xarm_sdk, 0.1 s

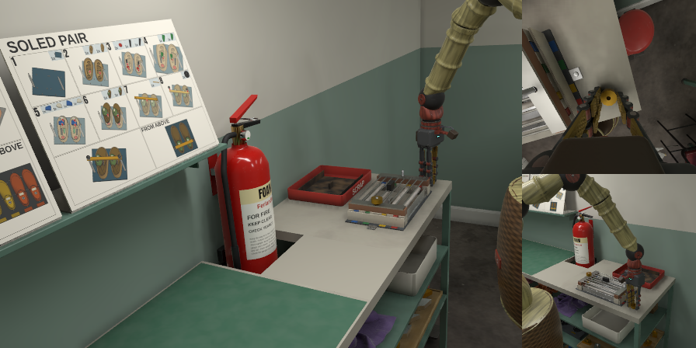R 338 -446 26, 0 -1 -100, -56 -83 0, 31. Base. Camera 462 1263 645, 25 -91 -32, -97 -23 -9
arm.set_servo_cartesian([338.5, -446.5, 26.4, 179.8, -0.4, -34.0])
arm.set_gripper_position(200)
base.move(0.0, 0.0, 0.0)

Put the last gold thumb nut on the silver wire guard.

arm.set_servo_cartesian([350.1, -437.8, 58.2, 179.6, -0.5, -23.8])
arm.set_gripper_position(6)
base.move(0.2, 0.2, 0.0)
